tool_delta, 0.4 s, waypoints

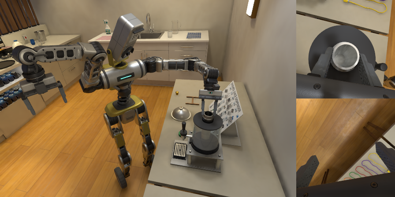R -430 379 572, 0 100 0, 81 0 59, 110. L 272 594 722, -14 82 -56, -97 0 25, 47. Base. Camera 941, -4 55 83, 100 8 0

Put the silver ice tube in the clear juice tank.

R500500500 L495501507500500500490 B500500500
